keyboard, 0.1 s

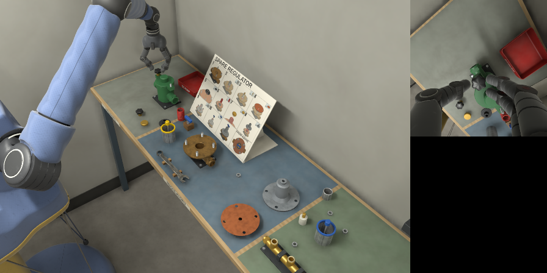R -254 1067 1639, 0 100 0, 100 0 -7, 32, tips 0 -29 175, 15 25 177, -15 27 178. Base. Camera 1233, -2 68 73, 100 2 0

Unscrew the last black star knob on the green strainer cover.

> e12 z7
